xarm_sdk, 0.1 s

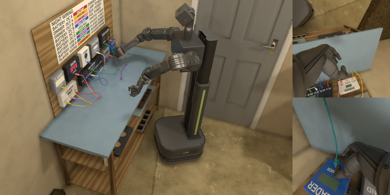R 525 -604 840, 27 -96 3, -13 -7 -99, 20, tips 14 17 90, 14 62 91, 6 36 62, -8 34 55, -18 33 50. L 526 246 993, 98 8 -19, 19 1 98, 12, tips 14 -22 91, 14 -57 91, 5 -36 62, -8 -34 56, -18 -33 50. Base. Camera 714 1647 2120, -17 -75 -64, -98 20 3
right.set_servo_cartesian([524.6, -604.3, 839.8, -88.1, -8.2, -164.3])
right.set_gripper_position(209)
right.move_thumb(14.2, 16.8, 90.4)
right.move_index(13.7, 61.9, 91.1)
right.move_middle(5.6, 36.5, 62.1)
right.move_ring(-8.1, 34.0, 55.1)
right.move_little(-17.6, 33.2, 50.0)
left.set_servo_cartesian([525.7, 245.9, 992.8, 100.7, -0.1, 94.4])
left.set_gripper_position(127)
left.move_thumb(14.1, -21.9, 90.5)
left.move_index(14.3, -56.8, 91.2)
left.move_middle(5.4, -36.4, 62.1)
left.move_ring(-8.3, -33.6, 55.5)
left.move_little(-18.1, -32.7, 49.9)
base.move(0.0, 0.0, 0.0)

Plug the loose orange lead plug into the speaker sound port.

right.set_servo_cartesian([511.2, -586.9, 844.5, -89.0, -6.9, -161.7])
right.set_gripper_position(213)
right.move_thumb(14.1, 16.7, 90.5)
right.move_index(13.7, 61.1, 91.1)
right.move_middle(5.6, 36.5, 62.2)
right.move_ring(-8.1, 34.0, 54.4)
right.move_little(-17.4, 33.2, 50.2)
left.set_servo_cartesian([525.7, 246.1, 992.8, 100.6, -0.1, 94.4])
left.set_gripper_position(125)
left.move_thumb(14.3, -22.5, 90.4)
left.move_index(13.8, -56.8, 91.2)
left.move_middle(5.4, -36.5, 62.0)
left.move_ring(-8.4, -33.9, 55.2)
left.move_little(-18.0, -32.8, 49.8)
